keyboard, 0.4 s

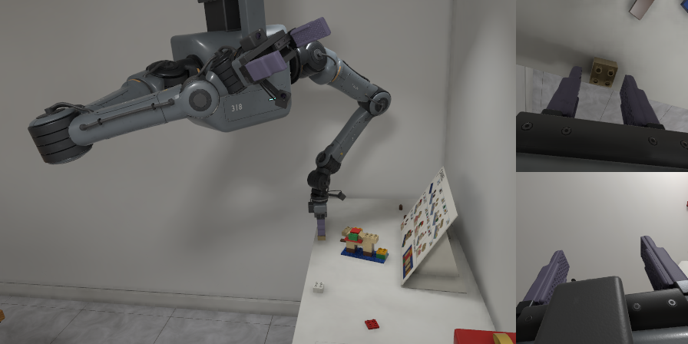R 58 40 656, 56 -23 -80, -71 36 -60, 94. L 174 804 1505, 0 100 0, -11 0 -99, 50. Base. Camera 848, -3 34 94, 100 10 0

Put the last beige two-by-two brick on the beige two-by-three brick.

L> a2 f21 e3 x9
